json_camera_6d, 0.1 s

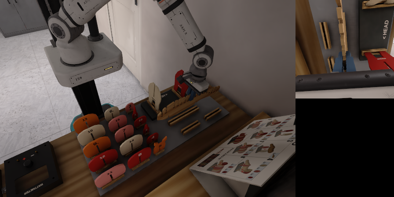R 201 -6 783, -3 67 75, -54 -64 55, 6. Base. Camera 1495, 3 -67 -74
{"arm": {"position": [0.201, -0.006, 0.783], "rotation": [-0.843, 0.387, -0.374, -0.537, -0.638, 0.551], "gripper": 0.006}, "base": [0.000, 0.000, 0.000]}

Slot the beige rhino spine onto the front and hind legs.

{"arm": {"position": [0.198, -0.044, 0.752], "rotation": [-0.842, 0.388, -0.375, -0.539, -0.638, 0.550], "gripper": 0.001}, "base": [0.000, 0.000, 0.000]}
